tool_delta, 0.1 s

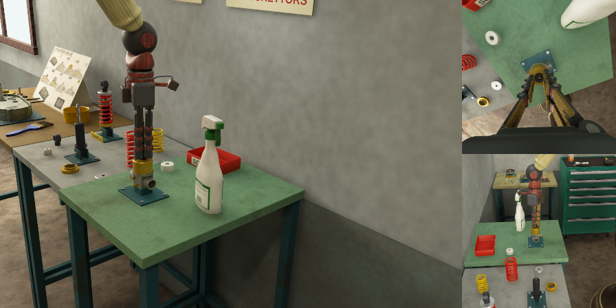R -208 411 1066, 0 100 0, 36 0 -93, 19. Camera 539, 2 36 93, 100 -5 0

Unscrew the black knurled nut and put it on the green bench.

R500500500500500484515
